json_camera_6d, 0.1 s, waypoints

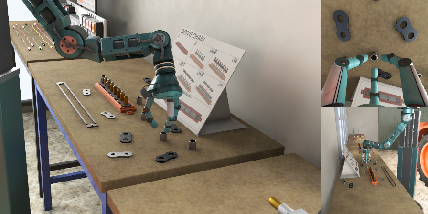R 10 53 1272, -5 93 35, -31 -35 88, 36, tips 0 -27 153, 23 13 153, -23 13 152. Base. Camera 551, 4 -93 -35
{"arm": {"position": [0.010, 0.053, 1.272], "rotation": [-0.951, 0.069, -0.303, -0.307, -0.350, 0.885], "gripper": 0.036, "thumb": [0.000, -0.027, 0.153], "index": [0.023, 0.013, 0.153], "middle": [-0.023, 0.013, 0.152]}, "base": [0.000, 0.000, 0.000]}

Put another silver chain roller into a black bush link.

{"arm": {"position": [0.010, 0.057, 1.273], "rotation": [-0.952, 0.069, -0.299, -0.304, -0.347, 0.887], "gripper": 0.036, "thumb": [0.000, -0.027, 0.153], "index": [0.022, 0.013, 0.153], "middle": [-0.022, 0.013, 0.152]}, "base": [0.000, 0.000, 0.000]}
